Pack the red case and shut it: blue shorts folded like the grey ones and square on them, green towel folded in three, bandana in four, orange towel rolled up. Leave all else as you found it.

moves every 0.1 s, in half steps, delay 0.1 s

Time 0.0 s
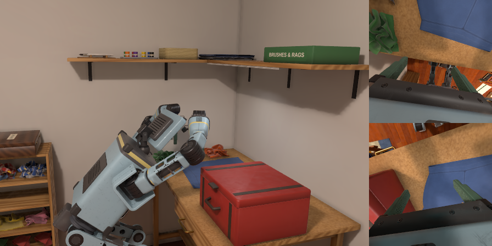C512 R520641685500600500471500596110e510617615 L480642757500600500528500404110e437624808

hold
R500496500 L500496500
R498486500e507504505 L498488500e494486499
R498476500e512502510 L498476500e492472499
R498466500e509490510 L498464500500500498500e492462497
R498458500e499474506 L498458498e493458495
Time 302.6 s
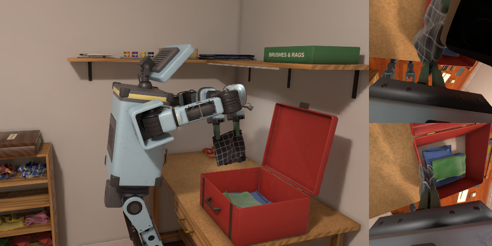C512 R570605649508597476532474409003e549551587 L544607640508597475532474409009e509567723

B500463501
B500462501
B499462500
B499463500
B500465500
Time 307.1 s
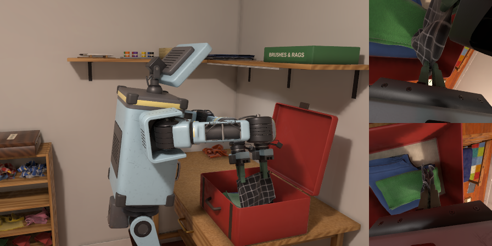C512 R590640590510596473531471410003e568568532 L564640581512593466531464412009e525588669

R488536536494500499500 L488534536
R488534536 L487532538
R487532538498500498500 L487530538
R487532540498500498500 L487530538
R487532540496500497500 L487532538e485510538
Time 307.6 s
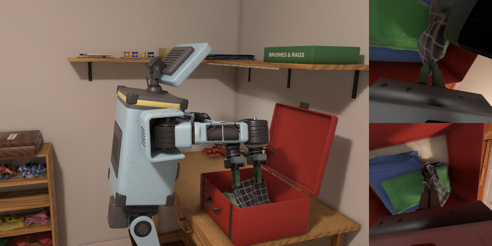C512 R587649601511595469531467411003e567574545 L561649591512593465531463412009e521593680

R487534538 L487532540
R488534536 L488532536502500500500
R490532533502498500500 L490532533504500501500
R491532531 L491534531506500501500
R489534531504500501500 L489534531506500503500
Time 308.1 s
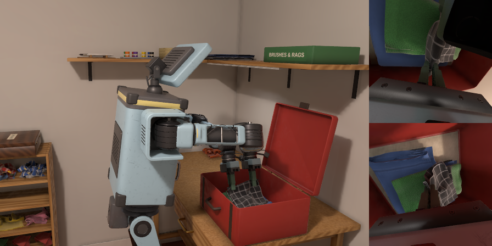C512 R584658610511594469531467411003e565581556 L558658601512594467531465412009e517597687

R488534533 L488534533506500503500
R491532531504500501500 L491532531506500501500
R491532527506500503500 L490532525510502504500
R492532521508500503500 L492532521511500504500
R495530517510500502500 L495530519513500504500
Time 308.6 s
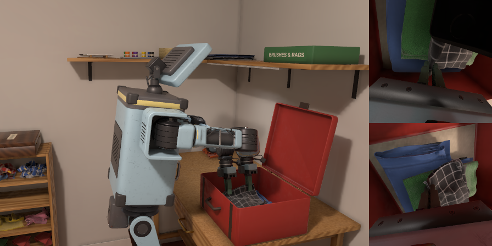C512 R581668618509596473532472409003e562587562 L555668609509596474532473409009e515599689

R495528517510500502500 L495528517513500504500e506496491
R496516511 L496516510
L499504504
hold
hold
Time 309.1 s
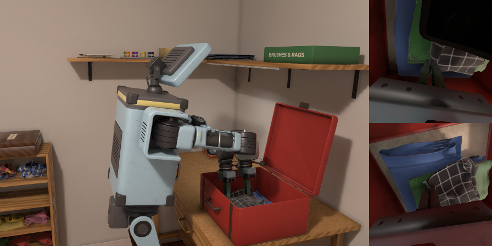C512 R580671620509597477532476408003e562590562 L554671611507598480533479408009e516599688

hold
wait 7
R500506502 L498508500508500503500
R500512502500500502510 L498516500515500505510
R500510502502500502506 L500512502513500504500
R499504504504500501506 L499504504510500504500
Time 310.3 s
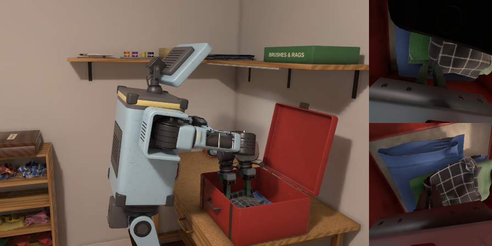C512 R580673621507597478532477408012e561591563 L554674612504599488533487406019e517599684

R499502508504500501500 L499502508510500504500
R497502508506500501512 L497502508510500504511
R496498510513500504500 L497500508506500501500
R496498513521500508510 L496500510504500501510
R495498515525500508500e510498465 L496500511506500501500
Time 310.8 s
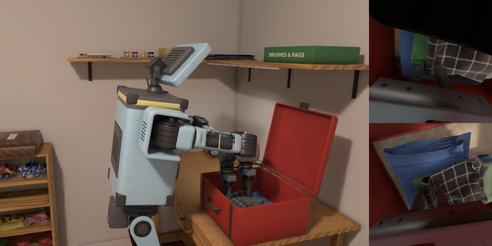C512 R579673624504599488533488406035e562591559 L553674614502600494533494406040e518598683

R495498515527500509505 L496500510506500503505
R494490521531500511500 L499498508
R490486525531500511500 L499496506500500500500
R493480519 L499486504
R496478511502500500500 L500476502
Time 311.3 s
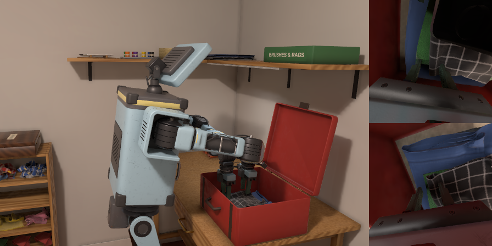C512 R577670629496599512533512406040e564592550 L552672616501600497533496406045e518597683

R496476510494500499500 L500472500
R497476504492500499500 L500474500
R504474490492500497500 L498470502
R508472477494500497500 L497468506
R509472471494500499500 L499466508
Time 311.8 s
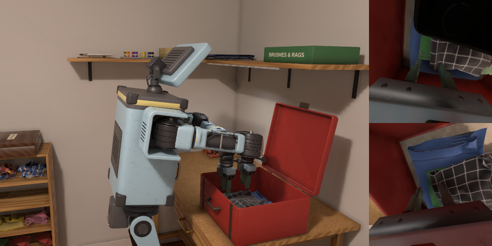C512 R578663628498600506533506406040e565587551 L552664616501600497533496406045e519593686

R509470469492500499500 L499466508e502476511
R511470469492500497500 L499466508e502474511
R509474473492500497500 L497470506
R505484483 L499482504
L500494502
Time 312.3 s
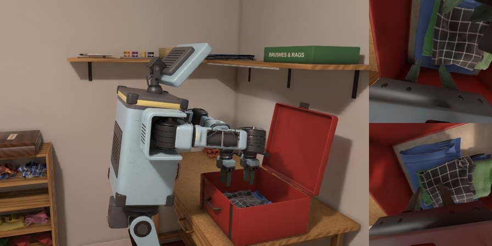C512 R580656620500600500533500406040e567582546 L552656618501600497533496406045e519587688

hold
hold
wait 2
R506500487500490500500 L499482508502502500500
R513500474500480500497 L498462514502504500500
R516500468500478500500 L499452518502506500500
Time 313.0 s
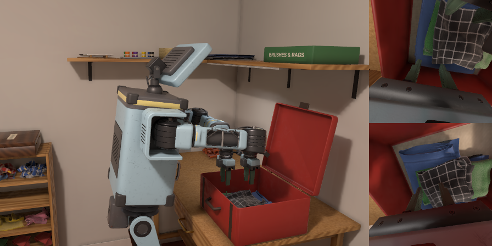C512 R581656618500600500538500407040e567582544 L551653619501600497532497405045e518585690

R513500470500478502500 L497454518504506503500
R513500470500478500500 L497454518504504503500
R515500472500476500500 L497458520504504501500
R517504470500476500500 L497468532502508500500
R518508468500478500497 L493480543500510500500e480480535
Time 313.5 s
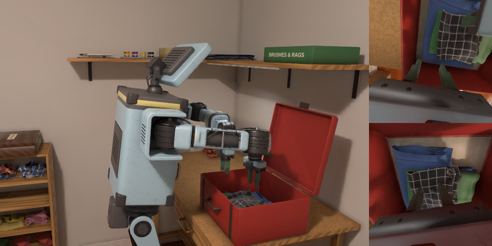C512 R585656610500600500557500418037e568581537 L550641625500600500527500404045e516578694

R518510467500478500500 L493482552500510500500
R520508467500478500500 L491482551500512500500
R520508467498478502500 L491484551500512500500
R520508467498478500500 L492484549500510500500
R520508467500478500500 L492484549500510500500
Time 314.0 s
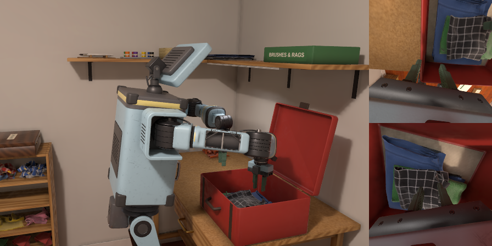C512 R590658601500600500573500432034e568582530 L548636638501600500517500401045e509575706

R518508468500480500500 L492484547500510500500
R511506482500488500500 L495490530502508502500
R503502494
L502502500500500500500
R500500500500500500500
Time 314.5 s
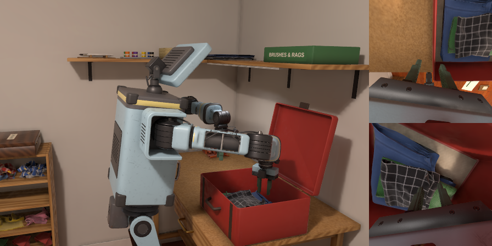C512 R593660596500600500581500441034e567582527 L547633646500600500511500401045e505574710

R500502502
R501514508500502500500
R501526516500506500500 L500500500
R501534518500508500500
R501532516500506500500
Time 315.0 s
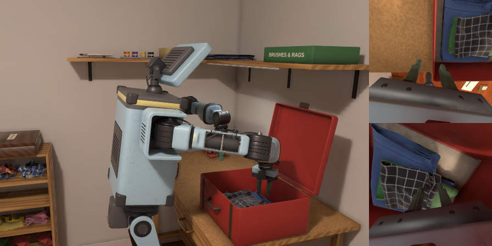C512 R594664598500600500579500439034e567585530 L547634646500600500511500401045e505574710

R500534510
R501534504500500500491
R504524499
R505510495500500500490
R505500495
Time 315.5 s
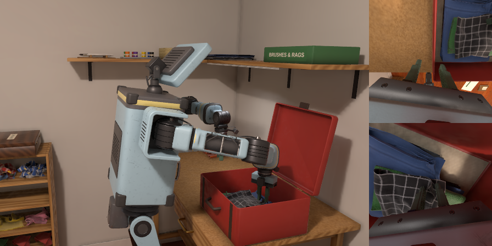C512 R594671600500600499578500438018e567589533 L547634646500600500511500401045e505574710

R505500497
R504500499
hold
hold
hold
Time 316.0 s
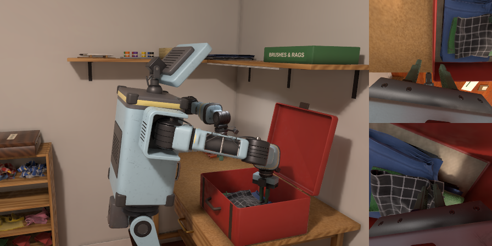C512 R595671599500600500578500438016e567589533 L547633646500600500511500401045e505574710

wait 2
R502498498500500498492
R505498497500500500492
R503498496500500500495
R500498498
hold
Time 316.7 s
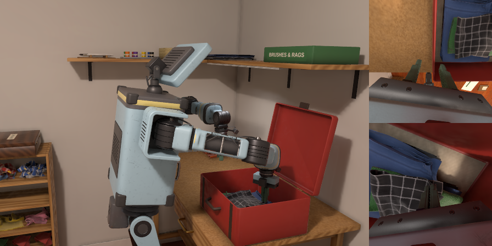C512 R596671599500600500578500438002e567589532 L547633646500600500511500401045e505574710

hold
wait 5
R500500500502500502500
R503496496507500507500
R504494490512502514500
R504492489515500519500
